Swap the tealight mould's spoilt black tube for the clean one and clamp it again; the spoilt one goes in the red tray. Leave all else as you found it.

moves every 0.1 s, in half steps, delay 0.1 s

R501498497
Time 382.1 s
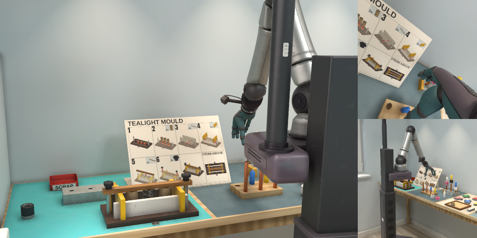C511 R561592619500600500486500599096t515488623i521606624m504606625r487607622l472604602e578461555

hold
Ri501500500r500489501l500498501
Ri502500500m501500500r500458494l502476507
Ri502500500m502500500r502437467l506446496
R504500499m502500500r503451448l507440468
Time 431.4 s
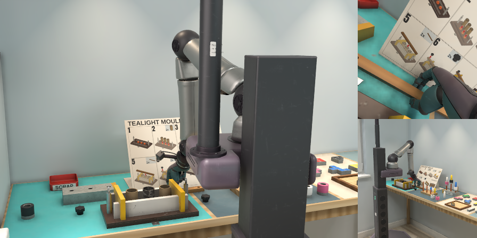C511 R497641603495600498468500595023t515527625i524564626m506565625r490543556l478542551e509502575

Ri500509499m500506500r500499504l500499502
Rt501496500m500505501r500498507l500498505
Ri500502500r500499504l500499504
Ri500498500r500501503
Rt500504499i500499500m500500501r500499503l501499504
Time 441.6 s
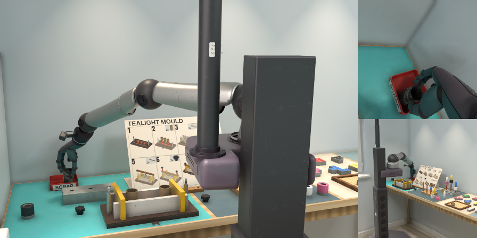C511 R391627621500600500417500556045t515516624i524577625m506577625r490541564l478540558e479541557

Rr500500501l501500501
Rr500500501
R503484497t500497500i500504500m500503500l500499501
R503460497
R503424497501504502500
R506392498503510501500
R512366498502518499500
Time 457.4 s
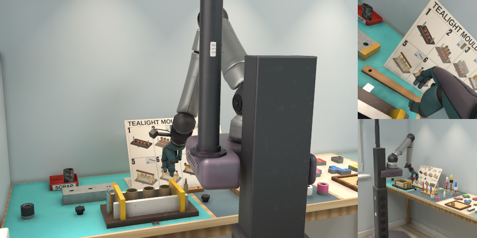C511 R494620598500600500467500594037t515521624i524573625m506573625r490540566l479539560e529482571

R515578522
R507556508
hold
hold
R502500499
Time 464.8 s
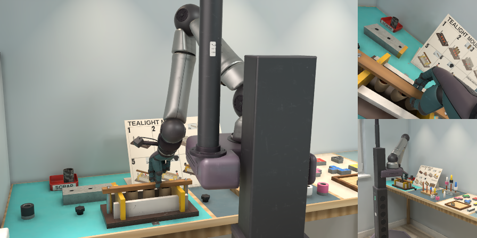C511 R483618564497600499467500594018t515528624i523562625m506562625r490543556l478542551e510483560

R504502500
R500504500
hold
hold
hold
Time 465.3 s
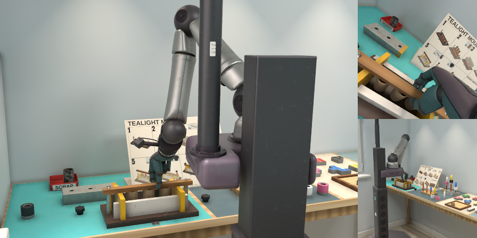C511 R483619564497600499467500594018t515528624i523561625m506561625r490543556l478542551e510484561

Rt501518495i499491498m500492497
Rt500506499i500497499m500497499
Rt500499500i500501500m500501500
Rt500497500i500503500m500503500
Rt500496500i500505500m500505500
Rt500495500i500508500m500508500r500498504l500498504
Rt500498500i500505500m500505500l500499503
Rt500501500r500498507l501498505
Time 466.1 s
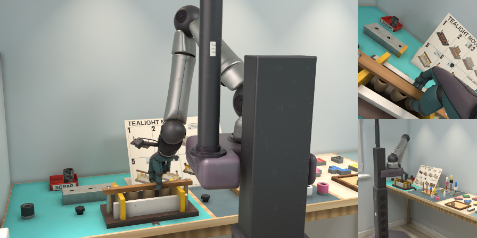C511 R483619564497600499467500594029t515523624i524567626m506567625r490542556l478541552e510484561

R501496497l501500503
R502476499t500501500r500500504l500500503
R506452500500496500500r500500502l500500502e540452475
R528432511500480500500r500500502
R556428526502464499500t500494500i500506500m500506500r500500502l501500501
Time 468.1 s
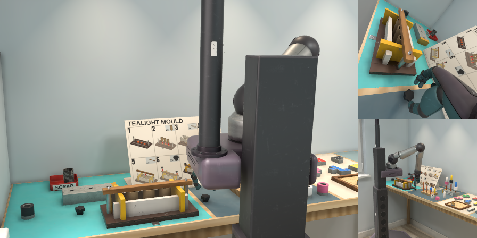C511 R527631587499600499403499525042t515518624i524576626m506575625r490540566l478539559e605507573

hold
hold
hold
R499514496
R499530496
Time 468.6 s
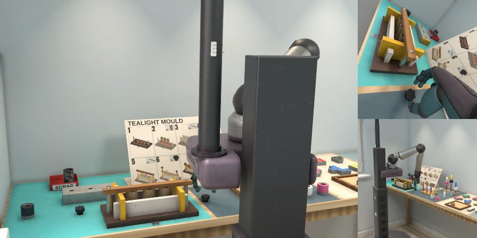C511 R527632587499600500403499524042t515518624i524576626m506575625r490540566l478539559e605508573

R499538498
R500534500501500497500t500505500i500494500m500495500
R502522499
R501510497t500505500i500493500m500495500
Rt500504500i500493500m500495500
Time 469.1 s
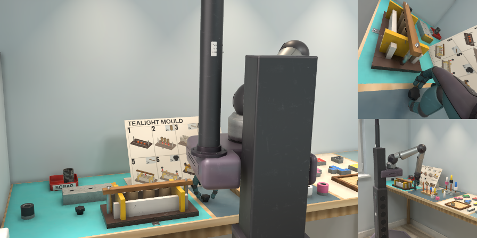C511 R527638587500600500403500524034t515522624i524571626m506572625r490540566l478539559e597509579

Rt500504500i500493500m500495500
Rt500504500i500493499m500495500
Rt500499500i500499499m500495500
Rt501507499i499495499m500498499
Rt502519495i498491497m500494497r500500497l501500498
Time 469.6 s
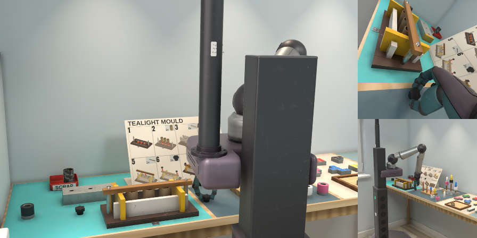C511 R527638587500600500403500524026t515524625i524564626m506566626r490540566l478539559e596509580

Rt503529491i498486496m499490495
R499496498500498500500t503529490i498485495m499488495r500500497l501501497
R497478497498496501500t503529490i498484495m499487495r500500497
R497456497498490501500l501500498e611542431
R499430498500482500500r500500497l500500498e658580391
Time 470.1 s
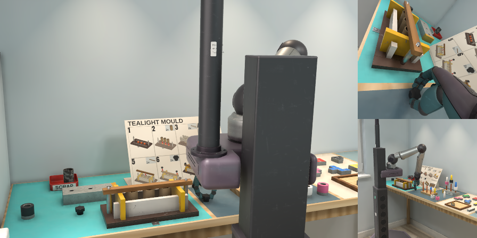C511 R527638587500600500403500523023t515526624i524564626m506565625r490540562l479540556e598509579

R502410499503474501500t502525491i498485495m500489495l500500498
R499390498503464501500t502520494i498488496m500492497r500501497l500500498
R490376489501454502500t502522493i497487496m500491496l500501498
R467376474498444501500t502525492i497486496m500489496r500501497l500501498
R442392453498438501500t503528491i497484495e492504514
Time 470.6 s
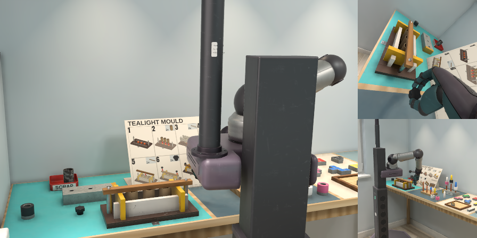C511 R526620586500600500400500504023t515526624i524564626m506565625r490541558l479540553e623521559

R422424439500438500500t503529490m499488495r500501498l500501499e462504552
R413464432500446500500l500501499e444510574
R422498439500456500500i498483494m499487495r499502499
R443520455498466501500
R466524472498478501500
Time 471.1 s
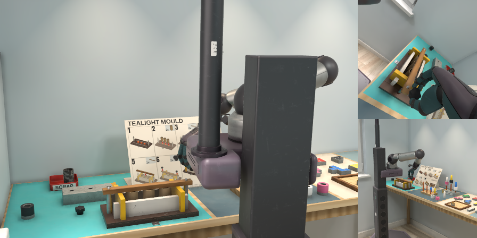C511 R512605575500600500407500465023t515526624i524564626m506565625r490542556l478542551e617522568

R486518486t502521494i497488496m500491497
R497508492500496500500i497488496
hold
Rt502521494
hold
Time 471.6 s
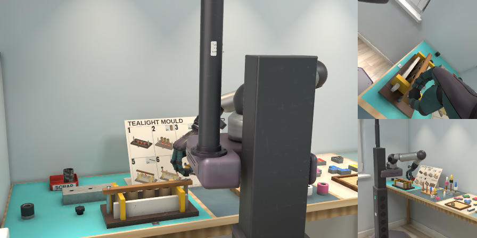C511 R508609572500600500410500455023t515526624i524564626m506565625r489543556l478542551e612525573

hold
hold
R499500498
R497500499
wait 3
R500504496
R502508493502500499500
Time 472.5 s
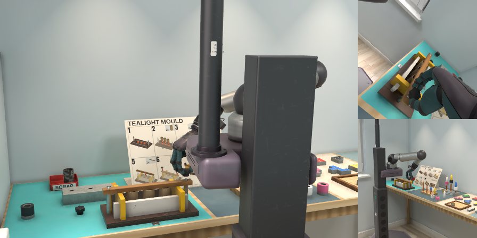C511 R508609572500600500410500456023t515526624i524564626m506565625r489543556l478542551e612525573

R502512493
R500512496
R499512498
R499510498500504500500
R500506500500530500500
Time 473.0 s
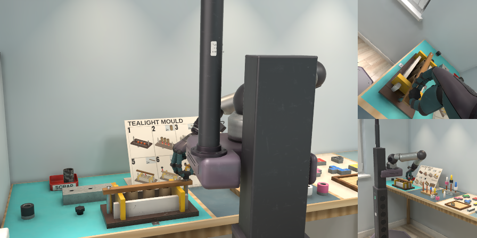C511 R508611571500600500410500456023t515526624i524564626m506565625r489543556l478542551e611526574

R500504500502562499500t502523493e484416487
R500504500500572500500t503526492i498487496m499490496
R499502498501556502500t503528490i498485495m499488495
R499502498499534503500t503529490i498484495
R500502500500522500500
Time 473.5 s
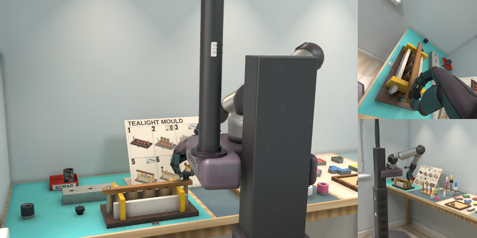C511 R508612572500600500401500489023t515526624i524563626m506564625r489543556l478542551e608512572

R500504500500518500500
R500504500502516499500e419412506
R501508491497514499500e390400508
R502518476492512496500e332384513
R503518480492514496500e285378500
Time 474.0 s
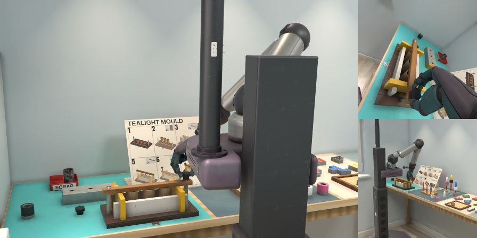C511 R508612571501600500400501501021t513526624i524561625m505564625r489543556l478542551e595496572

R501502502500516500500e266382478
R499488513505518502500e319416466
R495482517508518504500t505525492i498491497m500484494e393450469
R495484515506518504500e446476481
R496486512503516503500t502526490m500485493e469484486
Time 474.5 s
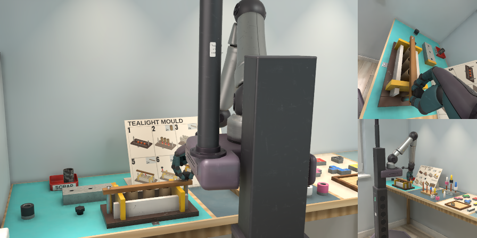C511 R508614570501600499401502512015t516531624i524557625m506565626r489543556l478542551e558477570

R495486510503516503500e476484486
R497486510503516503500e476486486
R495486510503534503500e443482478
R495488510503560503500e398480467
R496486512505584502500e368482455
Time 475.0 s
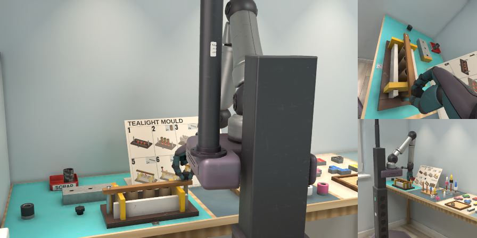C511 R508614570501600498405501532015t517531624i524557625m506565627r489543556l478542551e546475567

R499486513504598500500e368486448
R501486515506600500500e386490446
R505482513506576500500
R507478512506546500500
R506476511
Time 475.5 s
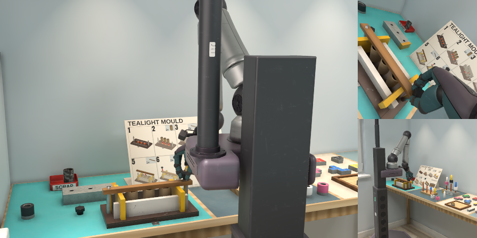C511 R507613571501600498436502577015t517531624i524557625m506565627r489543556l478542551e527474561

hold
hold
hold
Rt500521493i498490496m499487494
Rt500508498i499496499m500495498
Rt500499500i500501500m500501500
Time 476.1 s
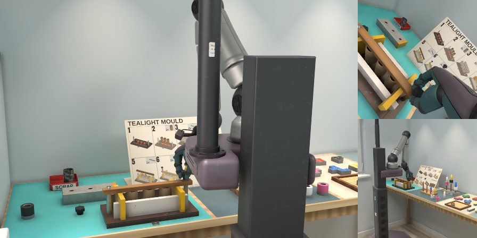C511 R507613571501600498440502580016t517531624i525558626m506566628r489543556l478542551e524474559

Rt499497500i499502500m500503499
R506488504t498497499i499504499m500505499
Rt497492499i499513499m500508499r500499502l500499501
Rt496491499i500514498m500505498r500498506l501498505
Ri499510499m500501499r500499504l500499504
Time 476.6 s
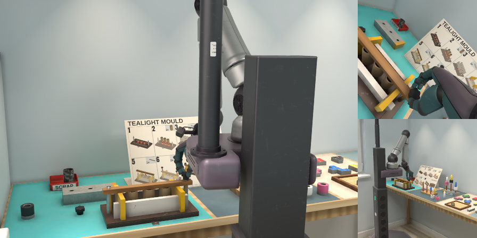C511 R508611572501600500441500581030t518524624i524566626m506572627r490543556l478542551e526472557

R502500499t499500500i499501500r501497504l501498504
R500502504t500503501r501498504l501499504
R496506508i500497501l501499504
R486504507r500500502l500500502
R475502501r500500502l500500501
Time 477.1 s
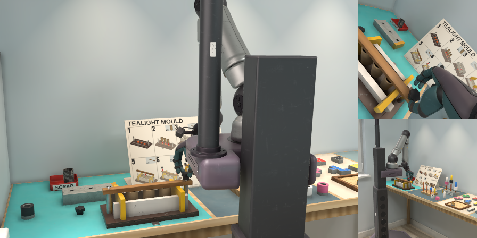C511 R507611573501600500441500581038t515520624i523573625m506573626r491539564l479539558e526472557

R466500506
R463500516t500505499r499501501
R471498530501500502500t501507499
R484498542t500510499
R504498545t498511499
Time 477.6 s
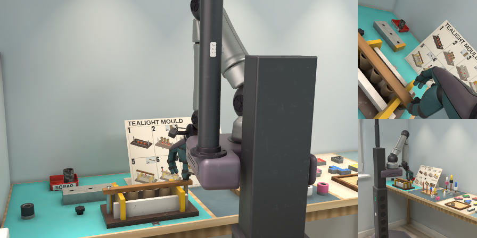C511 R501612575501600500441501581043t517515625i524572626m506573626r490540566l479539559e523473556

R526498542t495510499
R544500522t492505499
R549500499t492500500
R543500478t493496500
R531500463t495493501
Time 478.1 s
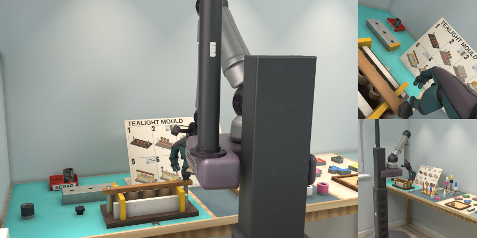C511 R505612582500600500441500581027t515530623i524572626m506573626r490540566l479539559e528473559

R514500457t498490501
R498502454t502489502
R480500463t505490502
R467500474t508493501
R459500494t509497501
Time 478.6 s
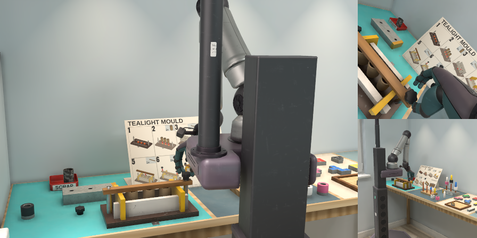C511 R508612575500600500441500581038t507519624i524572626m506573626r490540566l479539559e527473559

R459500511t509502500
R470500528t507506500
R485498540t504509500
R508498544t501510499
R527498539t497510499
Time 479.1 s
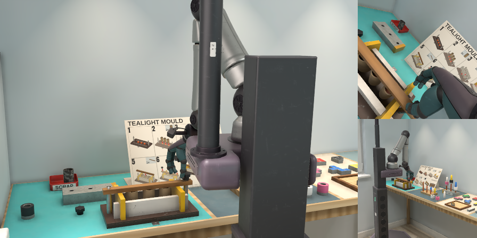C511 R500612576500600500441500581043t520514625i524572626m506573626r490540566l479539559e523473557

R542498523t493507499
R549500501t491501500
R545500477t490496501
R533502462t492492501
R515502454t495489502
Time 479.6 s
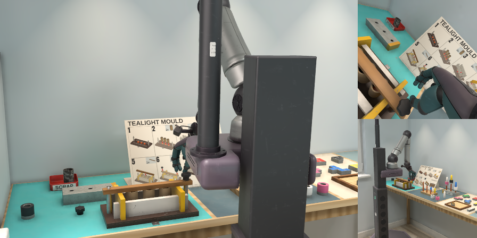C511 R506612581500600501441499581026t516532622i524572626m506573626r490540566l479539559e529473560

R497502452t500487502
R479502461t504488502
R467500474t507492501
R460500496t508497501
R462500512t508502500
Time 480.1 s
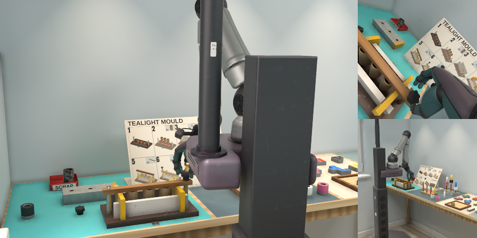C511 R506612574500600500441500581042t509515624i524572626m506573626r490540566l479539559e526473559

R471500530t507505500
R483498540t504509500
R505498543t501510499
R527498539t497511499
R544500522t493509499
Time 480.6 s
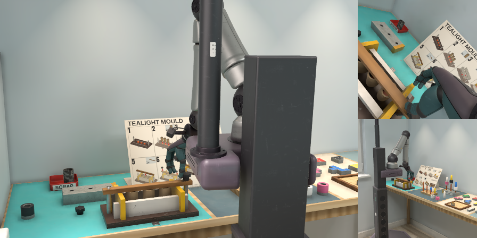C511 R500612578500600500441500581041t523516625i524572626m506573626r490540566l479539559e524473558

R552500502t491503500
R546502479t490497500
R533502462t491492501
R514502452t494489502
R497502452t499487502
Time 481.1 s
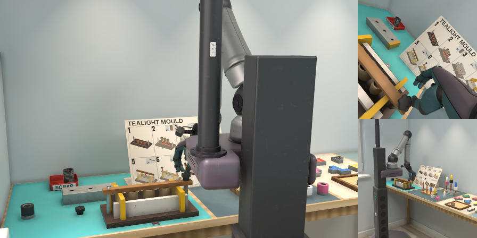C511 R508612580500600501441499581026t512532622i524572626m506573626r490540566l479539559e530473561

R479502461t503488502
R467500474t507492501
R462500495t509497501
R462500512t508502501
R471500530t507505500
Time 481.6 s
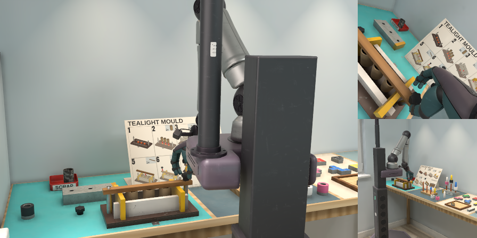C511 R504613573500600500441500581044t511513624i524572626m506573626r490540566l479539559e525474559

R483498540t504509500
R503498544t502511499
R526498542t497512499
R548500527t493510499
R562500511t491504500
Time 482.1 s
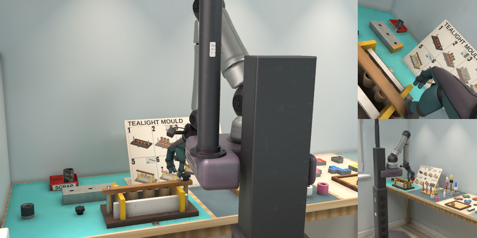C511 R501613580500600500441500581035t525522624i524572626m506573626r490540566l479539559e526474559

R560500482t490498500
R548500457t492494501
R519500442t496493501
R493500441t501495501
R484500457
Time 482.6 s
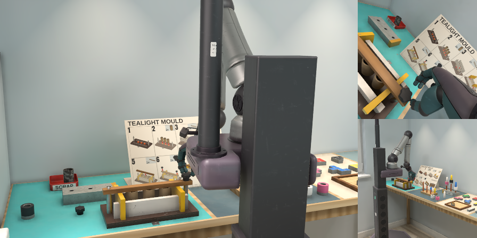C511 R511613577500600500441500581033t512524624i524572626m506573626r490540566l479539559e531474562

R488500474
Rt501499500
hold
hold
hold
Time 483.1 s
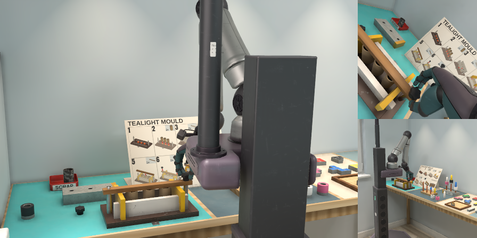C511 R508613572500600500441500581036t515521625i524572626m506573626r490540566l479539559e527474561

hold
R502498499500476500500
R502498499500452500500
R502498499500434500500
R504498499500428500500
R501498497500426500500e571500519
R503498497500428500500
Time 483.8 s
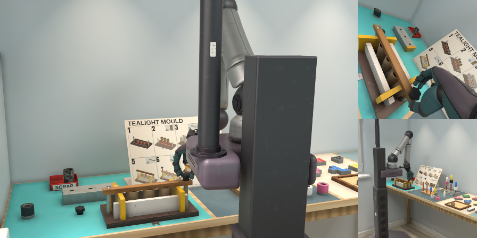C511 R508613572500600500419500559036t515521625i524572626m506573626r490540566l479539559e536474564

R504500499500448500500
hold
hold
Rt500506500i500494500m500494500
hold
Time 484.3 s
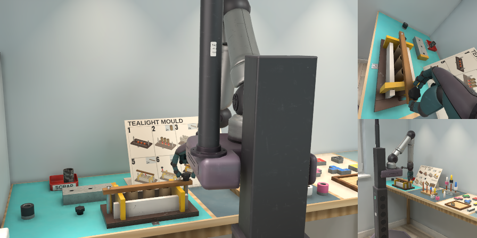C511 R508613572500600500404500529036t515521625i524572626m506573626r490540566l479539559e545474566

Rt500506500i500494500m500494500
Rt500502500i500494500m500494500
Rt501505499i500496499m500497499
Rt502517495i499492497m500493496r500500498l500501498
Rt503527490i498488495m500489494r500500497l501500497
Rt503529489i498486495m500487494l501501497
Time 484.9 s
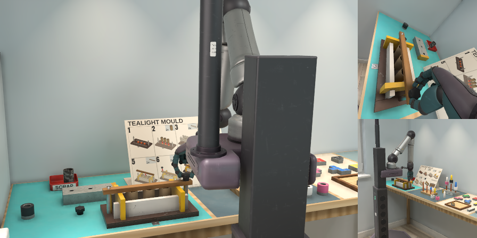C511 R508613572500600500404500529024t515527624i524566625m506566625r490540565l478539558e545474566

R501498497500504500500t503528490i498485496m499486495r500500497l501501498e490498495
R500498496500532500500r500500497l501500498e443496485
R500498496500564500500i498485495l500500498e393498469
R501498497500590500500r500501497l500500498e369500457
R502498499502604499500
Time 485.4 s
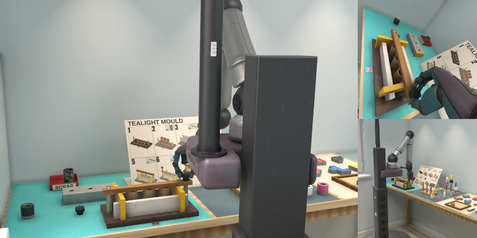C511 R508613572500600499412500548023t514527624i524565625m506566625r490540560l479540554e538474565

R504498499502608499500t505528490r500501497l500501498
R504498499502610499500
R504498499502608499500
R504498499502608499500r500501499l500501499
R503498497502602499500e413498396
